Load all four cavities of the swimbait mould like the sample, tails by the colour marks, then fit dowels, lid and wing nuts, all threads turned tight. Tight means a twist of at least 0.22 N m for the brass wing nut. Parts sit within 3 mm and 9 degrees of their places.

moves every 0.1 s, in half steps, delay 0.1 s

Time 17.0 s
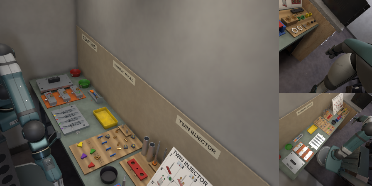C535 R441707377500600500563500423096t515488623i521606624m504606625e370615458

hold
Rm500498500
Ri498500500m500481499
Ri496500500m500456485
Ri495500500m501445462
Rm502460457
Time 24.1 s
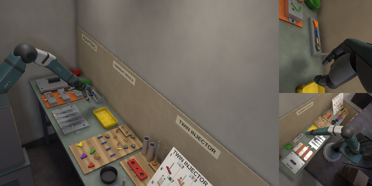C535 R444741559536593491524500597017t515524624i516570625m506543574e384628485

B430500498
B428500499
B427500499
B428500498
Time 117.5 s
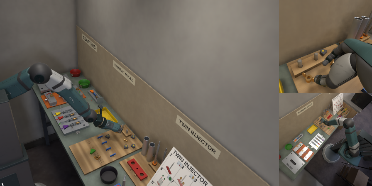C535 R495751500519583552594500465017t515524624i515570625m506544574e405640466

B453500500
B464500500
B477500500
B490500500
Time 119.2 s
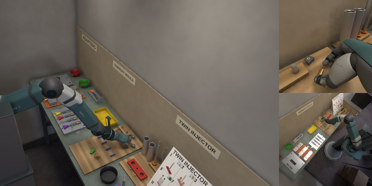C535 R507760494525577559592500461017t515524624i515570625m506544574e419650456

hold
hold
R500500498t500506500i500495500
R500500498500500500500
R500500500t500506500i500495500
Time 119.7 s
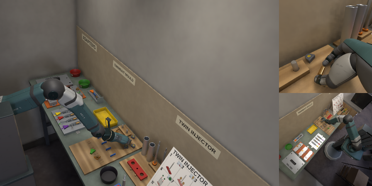C535 R507761494525577559592500461013t515527625i515568626m506544574e419650456

Rt500505500i500495500
Rt500502499i500497499
Rt500506498i501493498m500500498
Rt501510497i502490497m500500497
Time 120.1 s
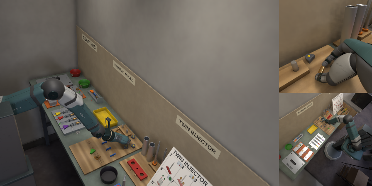C535 R507761494525577559592500461010t515530625i515565626m506544574e419650457

Rm500500497
Rt501510497i501490497m500500497
Rm500500497
Rm500500497
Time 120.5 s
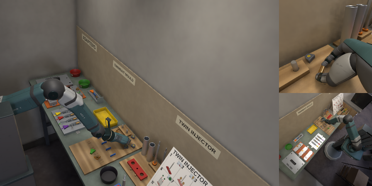C535 R507761494525577559592500461009t515530624i516564625m506544571e419650457

Rm500500497
hold
R500498500m500500497
R500490500
R496480501m500500497
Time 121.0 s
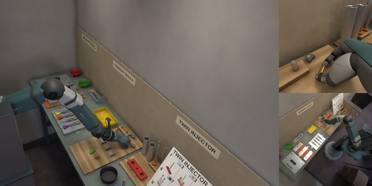C535 R507761494525577559592500461009t515530624i515564625m506544566e419650457

R478470505498498500500
R457466511496494501500
R424476518494488501500
R397490526494484501500
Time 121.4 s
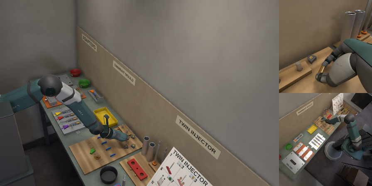C535 R501755496523578559593500464009t515530624i515564625m506544563e414642457

R384498531492482502500
R380500534492480502500
R378500534492478502500
R378500534492478502500
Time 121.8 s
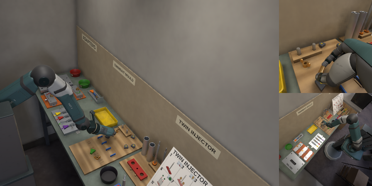C535 R476754501515581557597499477009t515530624i515564625m506544563e406633461

R379500536492476502500
R379500536492474502500
R380500540492472502500
R383498547492470502500
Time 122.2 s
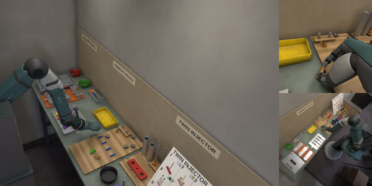C535 R454754507506584554600498492009t515530624i515564625m506544563e400628465

R391498562490466500500
R398500579490462500500
R410500595490462500500
R418500605489460498500
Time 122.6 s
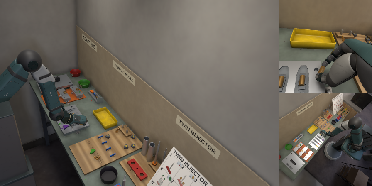C535 R429754520493588546598498519009t515530624i515564625m506544563e388625474

R421498611489460498500
R423500610489462498500
R428500605489464498500
R437504595491468498500
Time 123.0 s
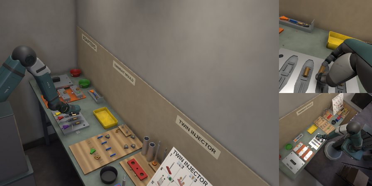C535 R414755542483592535589499545009t515530624i515564625m506544563e379626483

R455516567495478497500
R473526538498488498500
R487522517
hold
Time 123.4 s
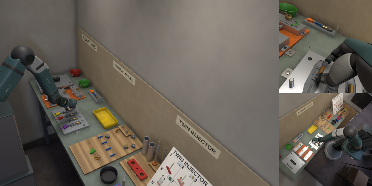C535 R406758553480594529582500557009t515530624i515564625m506544563e377630489

hold
hold
hold
R498502502
hold
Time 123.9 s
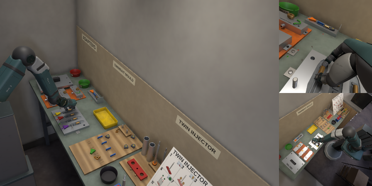C535 R406759554480593529582500557009t515530624i515564625m506544563e377630489

hold
hold
R500500498
R502502498
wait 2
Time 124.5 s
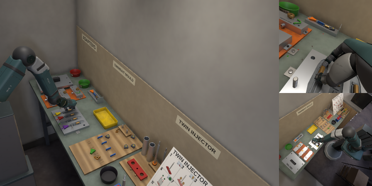C535 R406759554480593529582500557009t515530624i515564625m506544563e377630489

hold
R498502500
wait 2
R500502500
hold
R500500500
Rt500507498i501492498m500501499
Rt500502500i500497500m500501500
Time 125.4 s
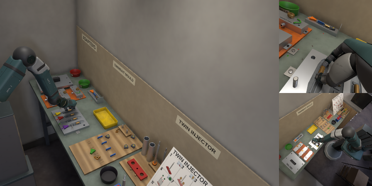C535 R405760554480593529582500557009t515530624i515564625m506544563e377631490

Rt500499500i500501500m500499500
Rt500497500i500503500m500499501
Rt500495500i500505500
Ri500504500
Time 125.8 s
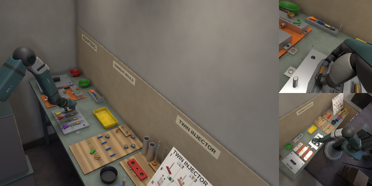C535 R405760554480593529582500557012t515528624i515567625m506544563e377631490

Rm500500503
Rt500498500m500500506
R500498500
R500490500m500500503
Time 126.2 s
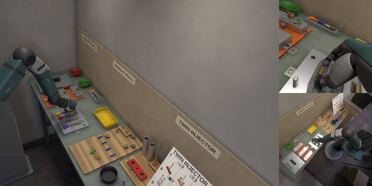C535 R405760554480593529582500557018t515524624i515570625m506543568e377631490

R502482498500502502500t500497500i500503500m500500502
R512478489497516513500m500500502
R526480480494532528500m500500502
R540484469490550541500m500500502
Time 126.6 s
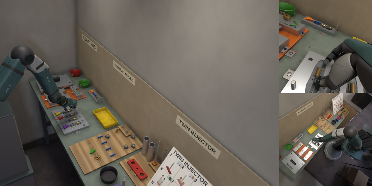C535 R407756552476592530586506550021t515522624i515573625m506543571e377628487

R548490459486566548500m500500502
R554494454484574550500m500500502
R553494452482578549500m500500502
R553494450479580545500
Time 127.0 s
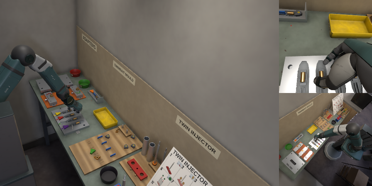C535 R417754543460583539589545496022t515521624i515573625m507543573e381625481

R551492450478580541500t500499500
R544492456475578538500
R531492465473576534500
R504492483470570531500
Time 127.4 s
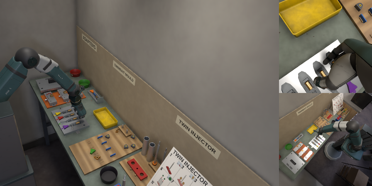C535 R425752535462579547561560449023t515520624i515573625m507543574e385626479

R478492503467562526500
R461490517461556521500
R454490522459554517500
R452490523455552512500
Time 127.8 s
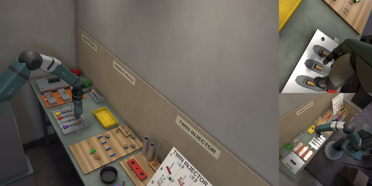C535 R421750535468585543520550416023t515520624i515573625m507543574e387631483

R452490523452550506500
R456490522451546500500
R459490521452540496500
R467492517458530495500
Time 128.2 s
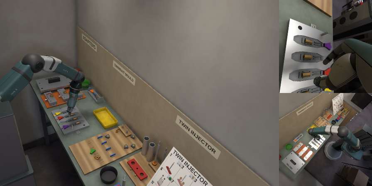C535 R411748540478595521485518403023t515520624i515573625m507543574e384640494

R476496513468522495500
R487498507483512496500
R496500501
hold
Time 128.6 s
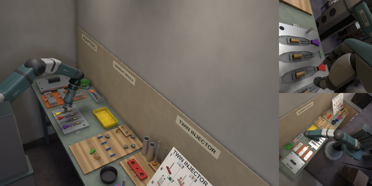C535 R407747541483598505472500404023t515520624i515573625m507543574e382650501

hold
R502500500
hold
B498500500
B490500500
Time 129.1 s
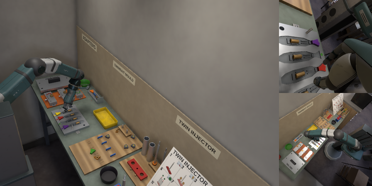C535 R407747541483598505473500404023t515520624i515573625m507543574e383650500

B480500500
B468500500
B458500500
B450500500
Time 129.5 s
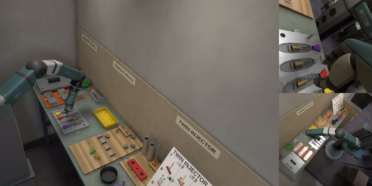C535 R413747533483598505473500404023t515520624i515573625m507543574e390650490

B444500500
B437500500
B433500500
B431500500
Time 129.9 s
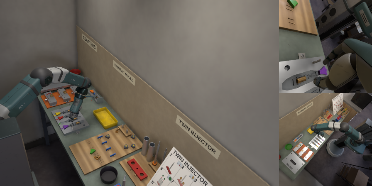C535 R425747516483598505473500404023t515520624i515573625m507543574e401650475

B431500500
B433500501
B436500501
B441500500
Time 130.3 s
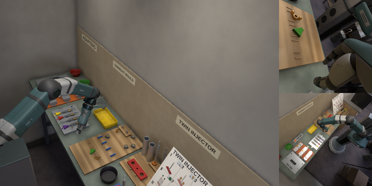C535 R442747493483598505473500404023t515520624i515573625m507543574e418650452

B448500500
B456500500
B466500500
B476500500
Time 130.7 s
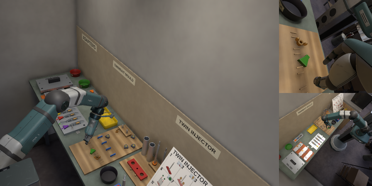C535 R456747473483598505473500404023t515520624i515573625m507543574e433650431

B487500500
hold
hold
hold
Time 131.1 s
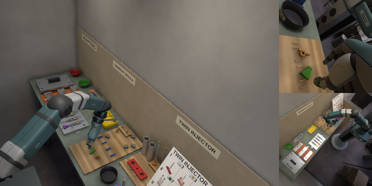C535 R459747469483598505473500404023t515520624i515573625m507543574e435650428

hold
hold
R502518498
R505536495500500502500
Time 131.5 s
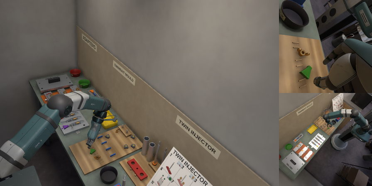C535 R459747469483598505473500404023t515520624i515573625m507543574e434650428

R507546492
R507548492500500502500
R503542495
R502532498
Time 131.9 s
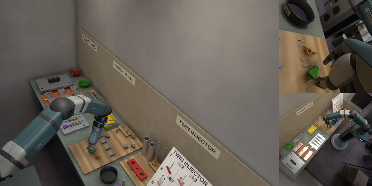C535 R460756468482598505473500404023t515520624i515573625m507543574e436655429

R500516500
hold
hold
Rt500505500i500495500
R500500500
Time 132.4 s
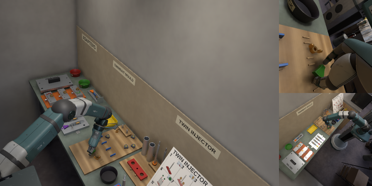C535 R460760467481598505473500404023t515520624i515573625m507543574e437657430

Ri500495500
Rt500504500i500494500
Rt500499500i500499500
Rt501503500i501495499m500500499
Rt501508498i501492497m500500497
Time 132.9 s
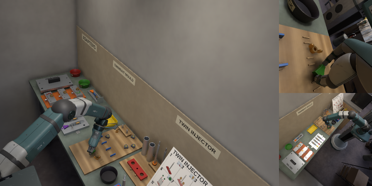C535 R460760467481598505473500404017t515524624i515568626m507543574e437657430

Rt501509498i501491498
Rt501510498i501491498m500500497
Rm500500497
Rm500500497
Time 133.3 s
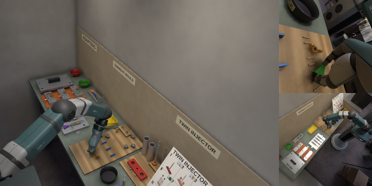C535 R460760467481598505473500404015t515525624i515567625m507543571e437657430

Rm500500497
hold
R500498500m500500497
R500490500
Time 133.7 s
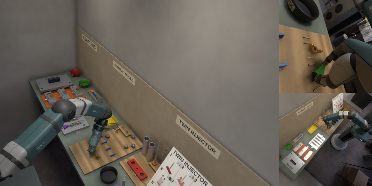C535 R460760467481598505473500404015t515525624i515567625m507543567e437657430

R500480498502498502500m500500497
R502468491509490504500
R506464482520480508500
R515470472534466513500m500501499
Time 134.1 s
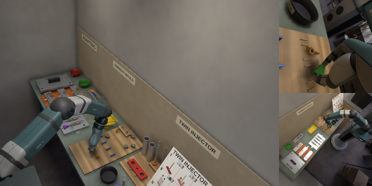C535 R460755467479597509477504403015t515525624i515567625m507543564e437653428

R517482466544454515500
R519490463548446512500
R519490463547442508500
R517490466544438505500
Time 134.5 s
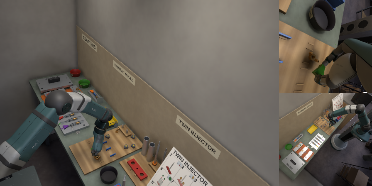C535 R464752460463588529509534407015t515525624i515567625m507544563e437638418

R516490468541438499500
R516490470538436494500
R516488470535434491500
R516488470532432487500
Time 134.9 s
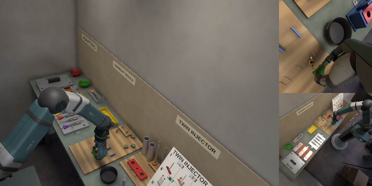C535 R467749453450580533548558434015t515525624i515567625m507544563e437627408

R519486463529432482500
R528486447524436477500
R536484429521442473500
R539484416516444470500
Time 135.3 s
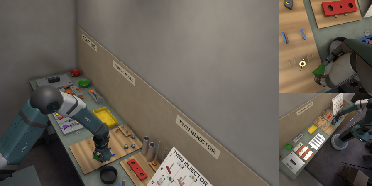C535 R473746441449583523581556481015t515525624i515567625m507544563e435617395

R540484412509446465500
R540484412504446462500
R540484412499446459500
R538486412493448459500
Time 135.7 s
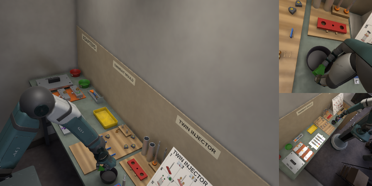C535 R482743422466594509593532518015t515525624i515567625m507544563e432611383

R538486412488450455500
R536486412482452455500
R531488418479456458500
R526490431480466463500
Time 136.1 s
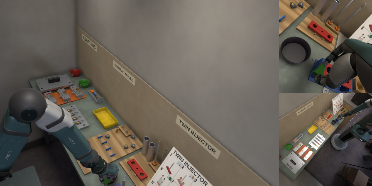C535 R490740404497600491587507548015t515525624i515567625m507544563e430608375

R520494449482476473500
R512498471488486484500
hold
hold
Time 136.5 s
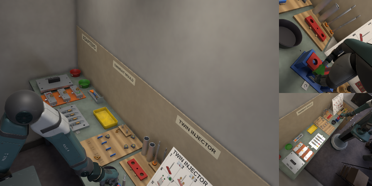C535 R493739397512598484581500558015t515525624i515567625m507544563e430608373

hold
hold
B504500500
B510500500
B517500500
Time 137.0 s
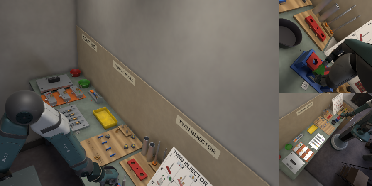C535 R492739398512598484582500558015t515525624i515567625m507544563e429608374

B525500500
B532500499
B539500499
B544500499
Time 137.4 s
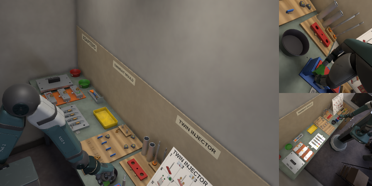C535 R485739409512598484582500558015t515525624i515567625m507544563e422608384

B550500499
B555500499
B561500499
B564500499
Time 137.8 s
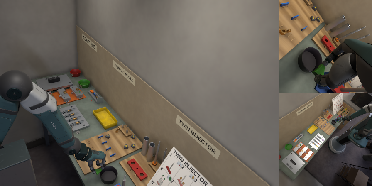C535 R474739424512598484582500558015t515525624i515567625m507544563e412608398

B568500499
B571500499
B573500499
B573500499
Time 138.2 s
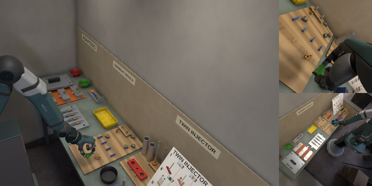C535 R455739451512598483582500557015t515525624i515567625m507544563e391608427

B574500499
B574500499
B573500499
B571500499
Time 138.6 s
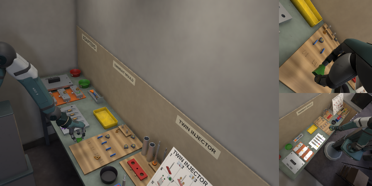C535 R439739473512598483582500557015t515525624i515567625m507544563e378608446

B569500499
B566500499
B562500499
B558500499
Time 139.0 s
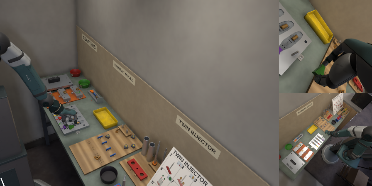C535 R422739497512598483582500557015t515525624i515567625m507544563e361608470

B553500499
B547500499
B541500499
B535500500
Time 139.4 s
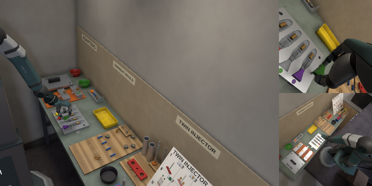C535 R410739514512598483582500557015t515525624i515567625m507544563e348608489

B528500500
B521500500
B514500500
hold
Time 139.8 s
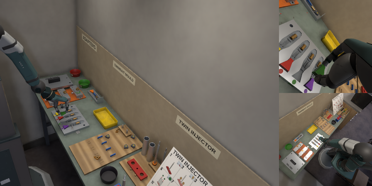C535 R404739523512598483582500557015t515525624i515567625m507544563e341608499

hold
hold
hold
hold
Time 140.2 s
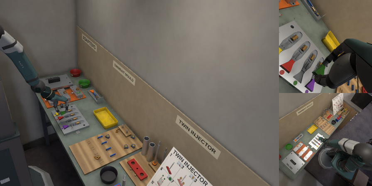C535 R404739524512598483582500557015t515525624i515567625m507544563e340608500

R498524500
R498548500
R498556502
R498546502
